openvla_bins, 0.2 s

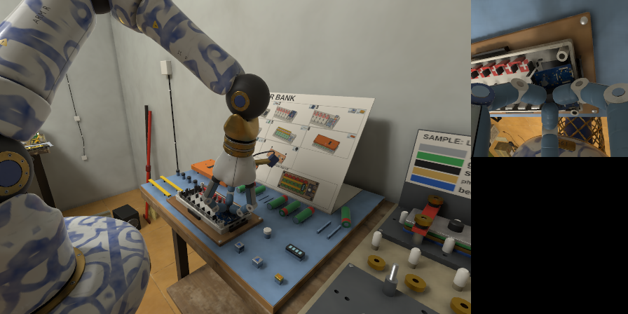R -17 115 506, -15 86 49, -7 48 -87, 10, tips 0 -12 133, 11 6 133, -11 7 133. Base. Camera 1184, -1 -94 -33

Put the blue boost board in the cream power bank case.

128 128 128 128 128 128 0 128 128 128 128 128 128 128 128 128 128 128 128
